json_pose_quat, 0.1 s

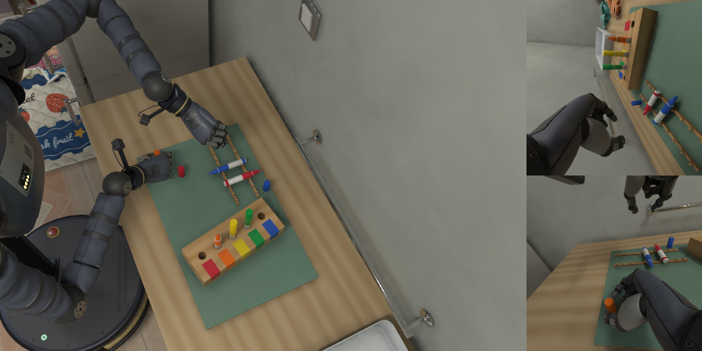R 367 202 49, -7 70 -71, 99 10 0, 16, tips 15 25 125, 15 69 126, 6 43 74, -10 40 66, -22 39 59. L 555 175 184, 67 23 -71, -33 95 0, 16, tips 15 -25 125, 15 -69 125, 6 -43 74, -10 -40 66, -21 -39 60. Base. Camera 491 -528 1302, 13 45 -88, 99 -12 9
{"right": {"position": [0.367, 0.202, 0.049], "rotation": [0.284, -0.620, -0.686, -0.255], "gripper": 0.016, "thumb": [0.015, 0.025, 0.125], "index": [0.015, 0.069, 0.126], "middle": [0.006, 0.043, 0.074], "ring": [-0.010, 0.040, 0.066], "little": [-0.022, 0.039, 0.059]}, "left": {"position": [0.555, 0.175, 0.184], "rotation": [0.377, -0.152, 0.911, 0.063], "gripper": 0.016, "thumb": [0.015, -0.025, 0.125], "index": [0.015, -0.069, 0.125], "middle": [0.006, -0.043, 0.074], "ring": [-0.010, -0.040, 0.066], "little": [-0.021, -0.039, 0.060]}, "base": [0.000, 0.000, 0.000]}

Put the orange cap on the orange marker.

{"right": {"position": [0.366, 0.206, 0.042], "rotation": [0.284, -0.620, -0.685, -0.256], "gripper": 0.017, "index": [0.015, 0.068, 0.125], "middle": [0.006, 0.044, 0.074], "little": [-0.021, 0.039, 0.059]}, "left": {"thumb": [0.014, -0.025, 0.125], "middle": [0.006, -0.043, 0.073], "ring": [-0.010, -0.040, 0.065]}}
